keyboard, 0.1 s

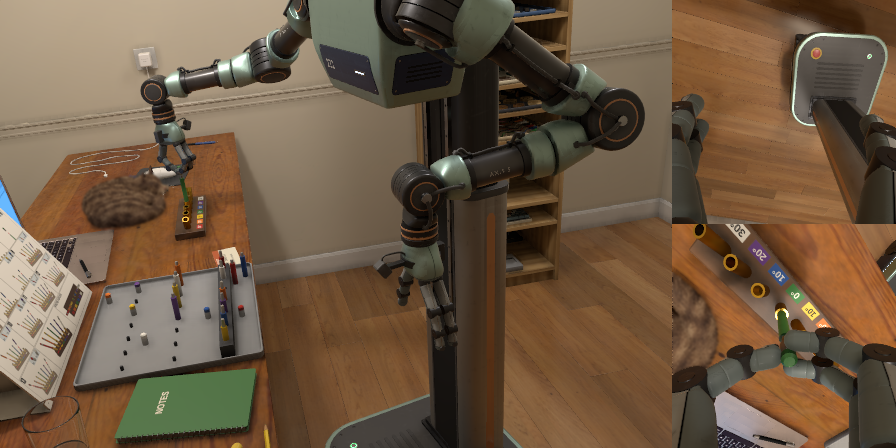R -487 533 1666, 7 100 0, 87 -6 -49, 0, tips 0 -10 129, 12 8 131, -12 6 130. L 94 588 918, 0 100 0, -38 0 92, 126, tips 0 75 145, 12 -74 147, -12 -74 147. Base. Camera 1429, -4 40 92, 100 9 0

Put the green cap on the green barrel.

R> f2 x1
